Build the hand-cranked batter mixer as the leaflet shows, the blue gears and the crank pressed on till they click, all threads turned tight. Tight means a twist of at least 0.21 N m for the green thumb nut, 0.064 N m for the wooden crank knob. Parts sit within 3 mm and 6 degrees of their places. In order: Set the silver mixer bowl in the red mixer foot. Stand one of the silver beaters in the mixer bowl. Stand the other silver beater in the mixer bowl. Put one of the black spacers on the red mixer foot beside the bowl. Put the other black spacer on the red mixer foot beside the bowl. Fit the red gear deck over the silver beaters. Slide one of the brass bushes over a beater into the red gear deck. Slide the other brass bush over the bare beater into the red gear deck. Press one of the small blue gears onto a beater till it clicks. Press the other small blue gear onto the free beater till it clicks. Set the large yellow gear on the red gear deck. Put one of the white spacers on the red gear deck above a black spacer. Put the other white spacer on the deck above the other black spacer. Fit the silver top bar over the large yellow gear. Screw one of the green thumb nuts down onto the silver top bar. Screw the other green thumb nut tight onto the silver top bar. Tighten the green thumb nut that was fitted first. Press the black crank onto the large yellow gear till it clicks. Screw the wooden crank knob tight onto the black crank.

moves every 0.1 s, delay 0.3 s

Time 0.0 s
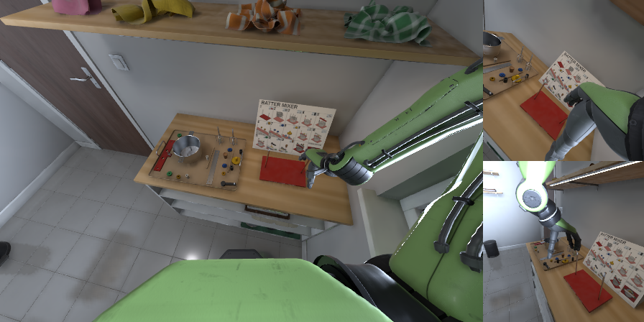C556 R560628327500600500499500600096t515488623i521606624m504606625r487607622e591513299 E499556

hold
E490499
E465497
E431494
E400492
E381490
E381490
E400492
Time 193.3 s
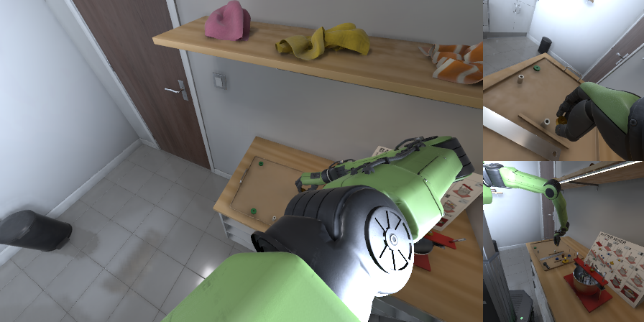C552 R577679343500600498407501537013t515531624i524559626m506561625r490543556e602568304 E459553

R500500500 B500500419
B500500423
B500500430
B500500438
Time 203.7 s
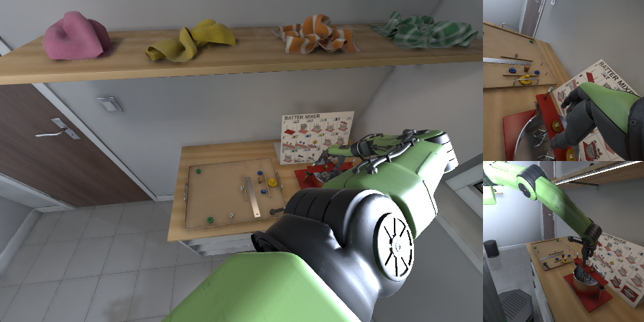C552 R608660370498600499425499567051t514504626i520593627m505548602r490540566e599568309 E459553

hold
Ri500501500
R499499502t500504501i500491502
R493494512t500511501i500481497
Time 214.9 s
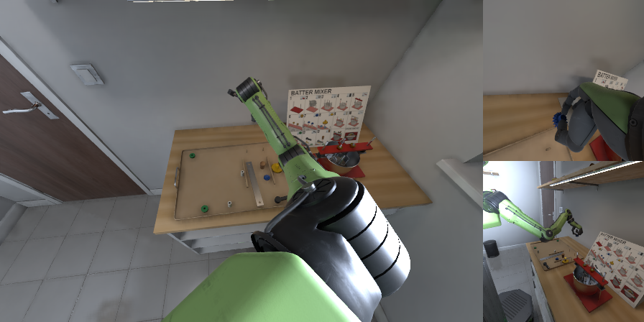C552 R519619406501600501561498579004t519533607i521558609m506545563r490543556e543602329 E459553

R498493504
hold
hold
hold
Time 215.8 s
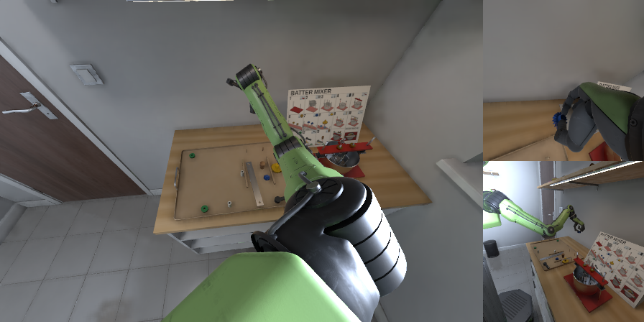C552 R517612411500600500557500582004t519533607i521558609m506545563r490543556e539597334 E459553

B500500436
R500500499 B500500428
Rt502511495i499488492 B500500423
R501499499500501500500 B500500420
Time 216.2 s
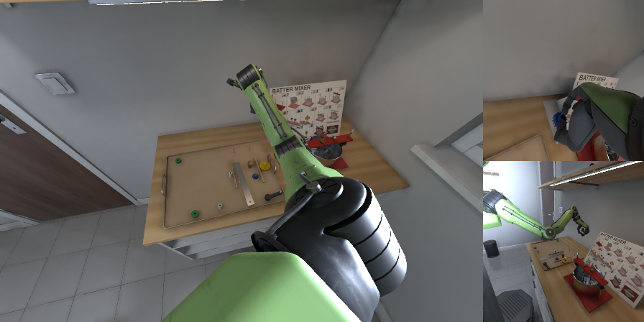C552 R518612411501600500557500582004t519533607i521558609m506545563r490543556e537597334 E459553

R501499500 B500500420
Ri502489494 B500500423
B500500429
B500500439
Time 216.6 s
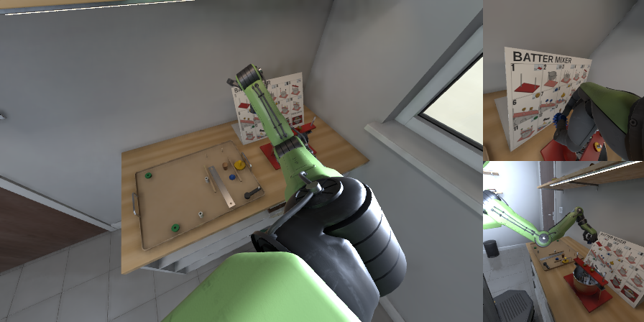C552 R518612411500600500558500582004t520533607i518558608m506545563r490543556e536597335 E459553

R499500499 B500500450
B500500462
R498500500 B500500476
hold
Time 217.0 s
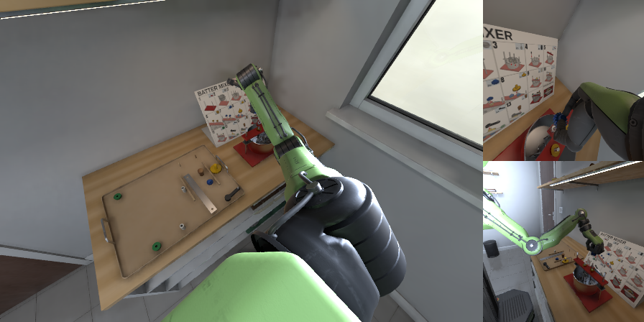C552 R518612411500600500558500582003t521533607i518558609m506545563r490543556e537597334 E459553

R498500500500499500500
hold
hold
hold
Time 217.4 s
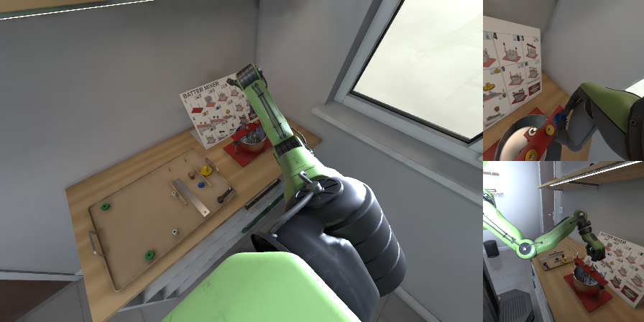C552 R517612411500600500558500582003t521533607i518558609m506545563r490543556e539597334 E459553

R501501500
R503508499500502500500t499510495i502489493
R506515498500504500500
R505518499
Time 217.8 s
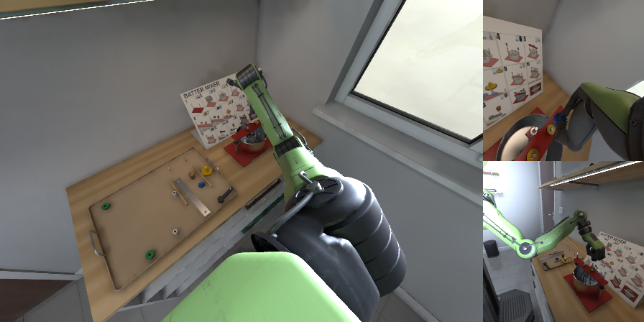C552 R517613411500600500557500582003t521533607i518558609m506545563r490543556e539597334 E459553

R502515500
R500509499
hold
hold
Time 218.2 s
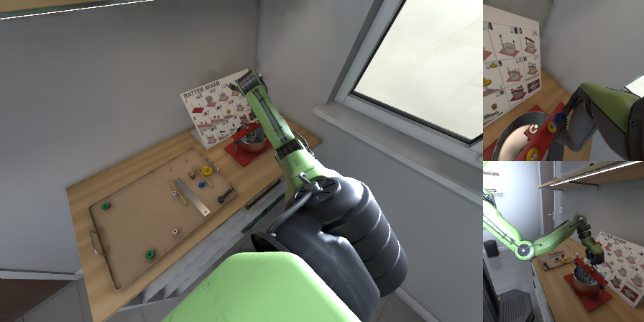C552 R519618410500600500560500580004t520533607i518558609m506545563r490543556e540599332 E459553

hold
hold
R500507501
R500515501501501501500
R500517500
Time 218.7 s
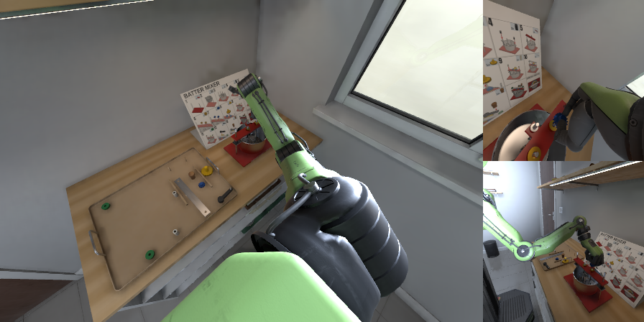C552 R519620410500600500560500580004t520533607i518558609m506545563r490543556e541600332 E459553

R500513499501500500500
hold
hold
hold
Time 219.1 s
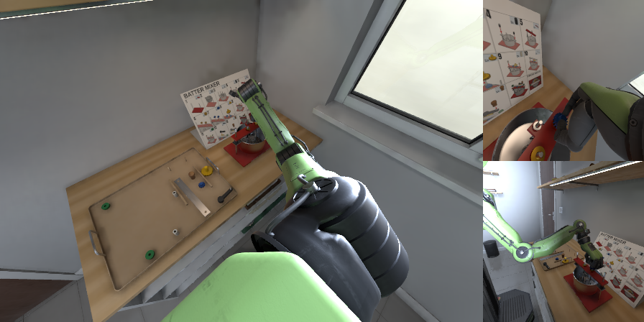C552 R519625411499600501561500579004t520533607i518558609m506545563r490543556e541601330 E459553

hold
R500501500
R500505500e500504500
R500511500e500511500
R500514500e499515501
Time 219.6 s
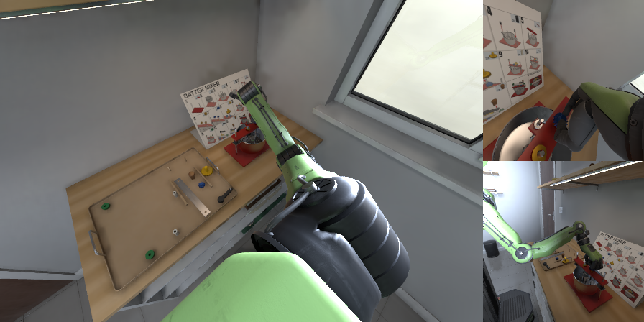C552 R519626410500600501560499580004t520533607i518558609m506545563r490543556e542602330 E459553

R500513500t499510495i503488493e499513500
R500512500
hold
hold
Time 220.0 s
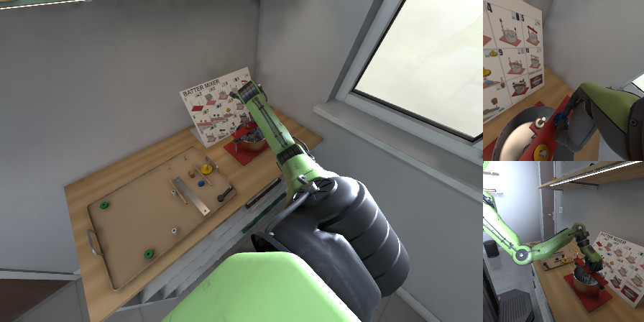C552 R519624411499600502560499580004t520533606i518559608m506545563r490543556e542602331 E459553

hold
R500512500
R500515500e500507498
R500519500i497489494e500511498
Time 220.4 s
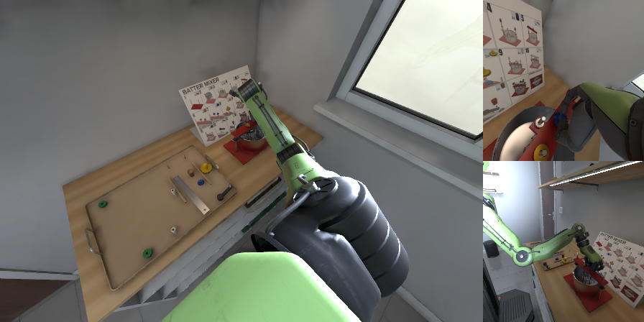C552 R519623411499600503560498580004t519533606i524559608m506545563r490543556e542602331 E459553

R501521500e500512498
hold
hold
hold
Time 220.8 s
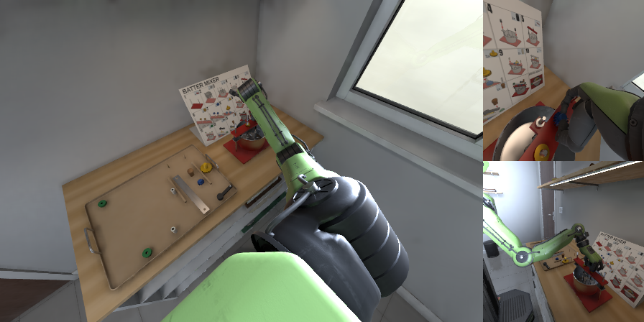C552 R519622412499600504560498580003t518534605i524559607m506545563r490543556e541601332 E459553

hold
R502521500
R502523500
R502525500e501510496
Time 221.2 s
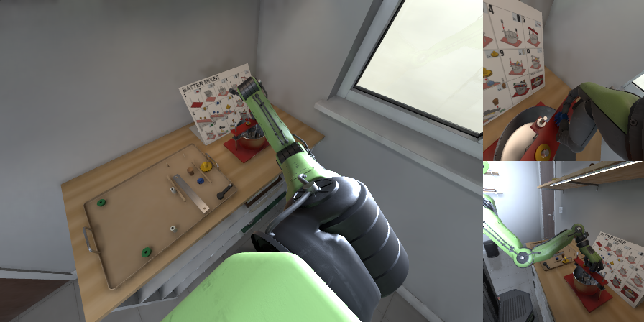C552 R519621412499600504560498580003t517534605i522560607m506545563r490543556e542601332 E459553

hold
R502524500
hold
hold
hold
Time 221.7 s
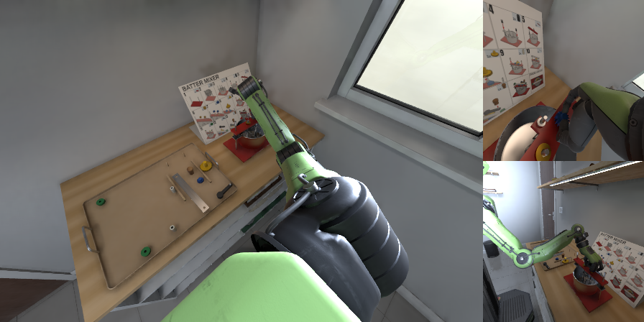C552 R519620413499600504560497580003t517534604i522561606m506545563r490543556e542601333 E459553

R502520500e501502495
R502512500e501494495
R502504500e501487495
R502499500e501486496
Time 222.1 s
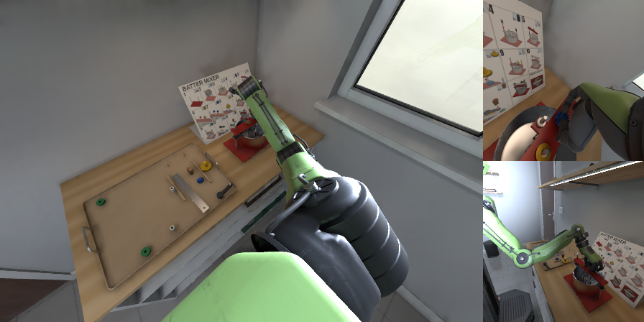C552 R519620412499600504560497580003t517534604i522561606m506545563r490543556e542601333 E459553

R501498499e500490498
hold
Rt502510495i499488494
hold
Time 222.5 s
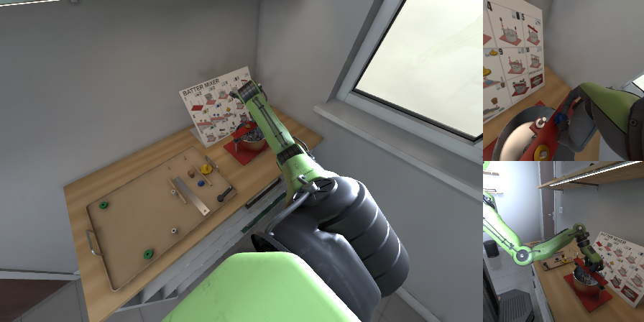C552 R519626410500600501560499580003t517533606i522559608m506545563r490543556e542603330 E459553

hold
hold
hold
Rt501508495i502491495
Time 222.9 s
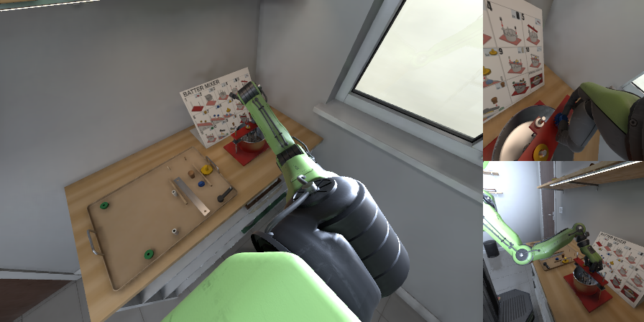C552 R519626410500600501560499580004t517533607i518559608m506545563r490543556e542602330 E459553

Rt500503499i501497499
R500499500t500499500i500501500
Rt500498500i499502500
Rt500496501i499504500
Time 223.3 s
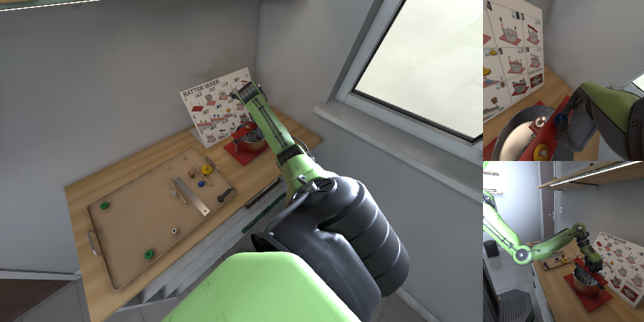C552 R519626410500600501560499580004t518533607i518559609m506545563r490543556e542602330 E459553

Rt500495500i500504499
Rt499494500i499507499m500499505r500498504
Rt500497499m500500506r500499505
Rm500500506r500499505
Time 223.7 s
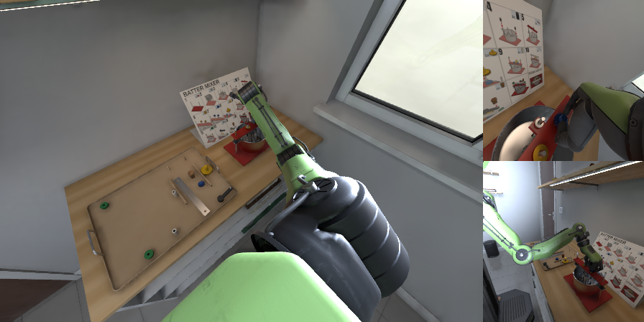C552 R519626410500600501560499580008t517530607i518562609m506545563r490543556e542602330 E459553

Ri500501500m500500506r500499505
Rm500499505r500499505
Rr500499504
hold
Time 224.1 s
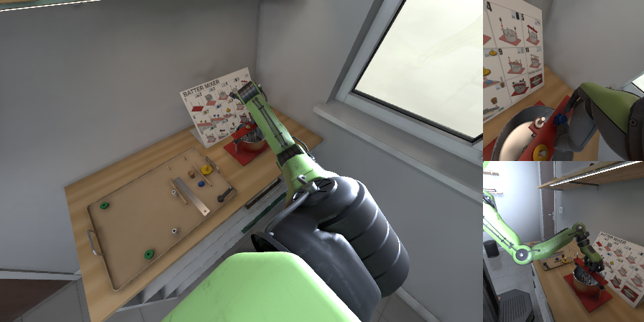C552 R519626410500600501560499580015t517526606i517568608m506545569r490542561e542602330 E459553

Rm500500501
hold
R499498500
R499488499
R499478496501500500500t500499500i500501500
R499480485504499498500
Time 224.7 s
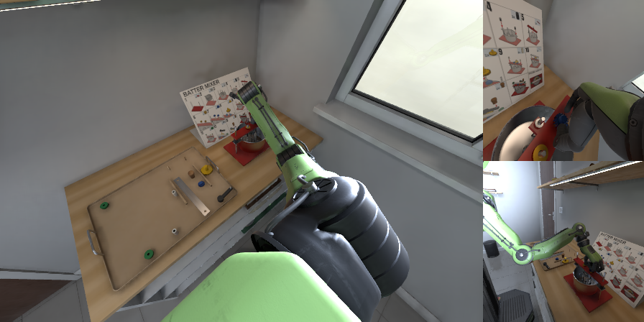C552 R519626410500600501560499580015t517526606i517568608m506544574r490540566e542602330 E459553

R498490473505497497500
R498503461505496496500
R498511455503495496500
R497517452502494497500
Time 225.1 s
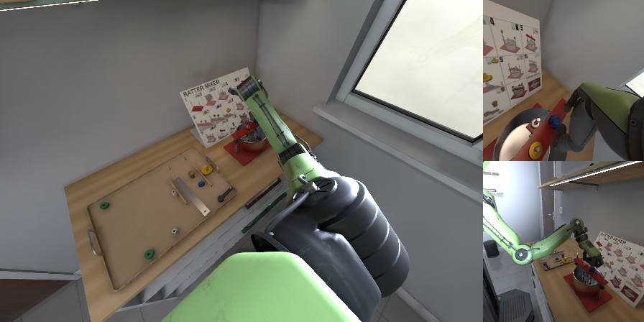C552 R519619407501600505559495580016t517525606i517569608m506544574r490540566e543601330 E459553

R497520451500494497500
R498522451499494498500
R498524452498494499500
R499524454498494500500
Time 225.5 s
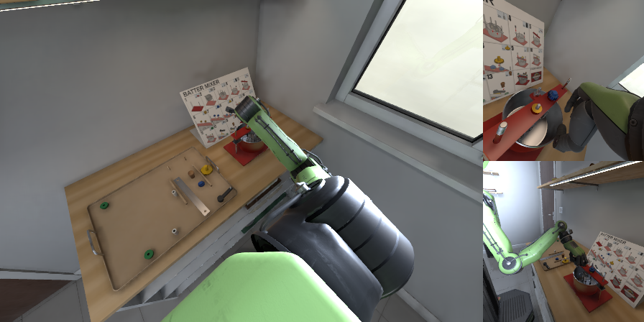C552 R518623389505599510553488584016t517525606i517569608m506544574r490540566e553608321 E459553

R499524457497495501500
R500523463497496502500
R500522469496497502500
R500520475496498502500
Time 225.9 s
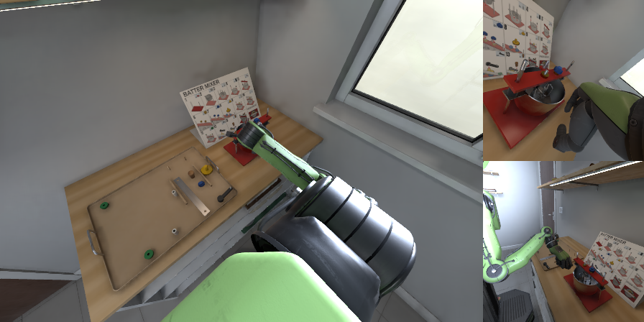C552 R519633370506599509545489589016t517525606i517569608m506544574r490540566e563613309 E459553

R500518480496499502500
R500516486497500502500
R500513491
R500508495498501501500
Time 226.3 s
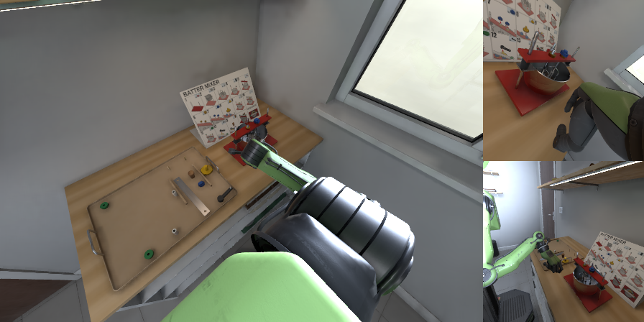C552 R519641358503600505542495591016t517525606i517569608m506544574r490540566e569616299 E459553

hold
R499500500500500500500
hold
hold
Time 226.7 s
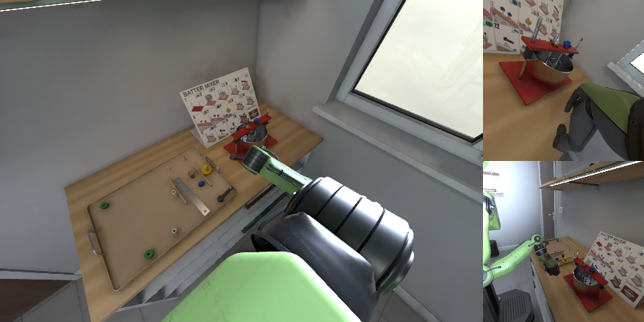C552 R519646354501600502543498590016t517525606i517569608m506544574r490540566e571617295 E459553

hold
R500500500 B500500507
B500500521
B500500538
B500500552
R498500500 B500500563
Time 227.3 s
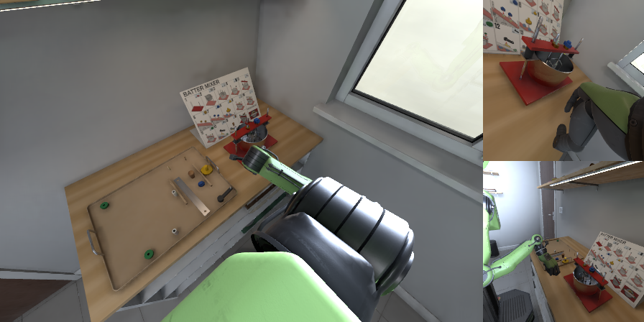C552 R519646354501600502542498591016t517525606i517569608m506544574r490540566e571617295 E459553

B500500571
B500500576
B500500577
B500500575
